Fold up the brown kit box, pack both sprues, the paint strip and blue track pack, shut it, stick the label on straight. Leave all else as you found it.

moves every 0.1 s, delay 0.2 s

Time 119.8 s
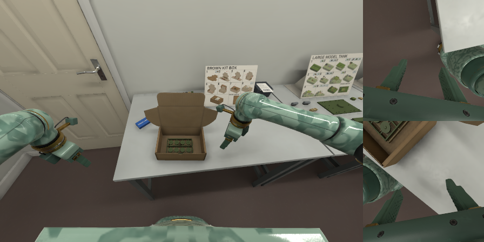C549 R552620324490599503551502586080e616563279 L403615295500600501594500466060e368572233 E500549

R558498489498519497495
R557497490498519497500
R551488494498519497495
R540474499498519497500
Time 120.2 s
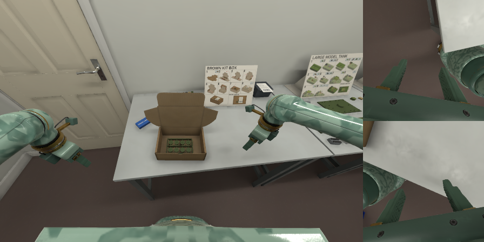C549 R578619320494600502574502568070e628556264 L403615295500600501594500466060e368572233 E500549

R528464503498518497495
R517461505498515498500
R508469505499510499500
R503485502499505499500
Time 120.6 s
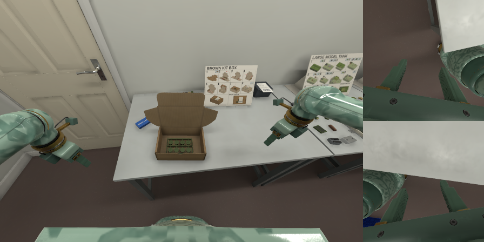C549 R596609319498600501590501544060e633549256 L403615295500600501594501466060e368572233 E500549

hold
hold
hold
hold
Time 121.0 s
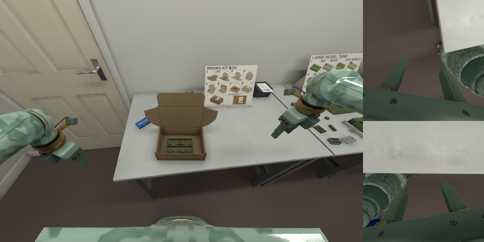C549 R598601320499600500594501535060e633547257 L403615295500600501594501466060e368572233 E500549

R499500500
hold
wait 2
B500499502
B501498509
